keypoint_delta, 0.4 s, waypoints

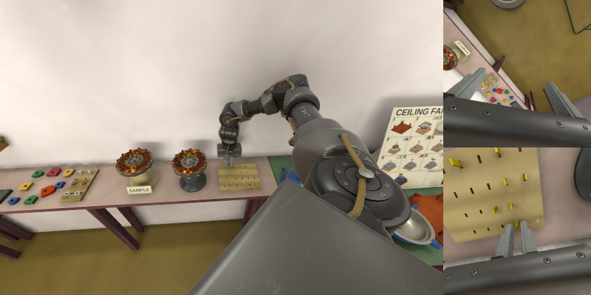R 35 647 572, 0 100 0, -100 0 -7, 14. L -554 194 110, 0 100 0, -69 0 -72, 110. Base. Head -46 43. Camera 692, 0 68 73, 100 0 0

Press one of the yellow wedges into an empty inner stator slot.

R500500500486500499514500501 L500500501 B500500500
